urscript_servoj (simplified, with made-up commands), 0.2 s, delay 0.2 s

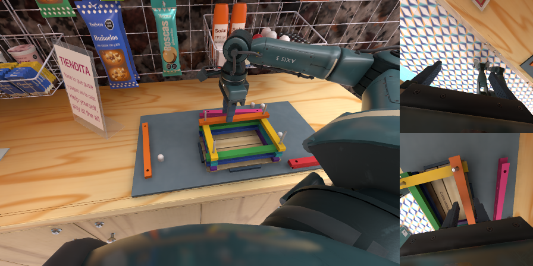R joints 82 74 -80 111 -92 93 -29, 409 -362 117, 1 0 -100, 91 -41 1, 34. L joints -18 127 27 86 125 -96 13, 420 419 337, 0 0 -100, 0 -100 0, 110. Torso joints 398. Base. Head -34 46. Camera 97 -45 475, 58 -39 -71, -56 -83 0
right: servoj([1.4356, 1.2936, -1.3971, 1.9308, -1.6002, 1.6194, -0.5111])
right: rq_move(177)
left: servoj([-0.3161, 2.2199, 0.4794, 1.5046, 2.1797, -1.6822, 0.2289])
left: rq_move(0)
set_torso([0.398])
set_base([0.000, 0.000, 0.0000])
set_head([-0.5891, 0.7960])

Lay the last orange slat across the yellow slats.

right: servoj([1.5278, 1.0797, -1.3318, 1.8374, -1.5419, 1.7614, -0.0395])
set_base([0.000, 0.000, -0.0001])
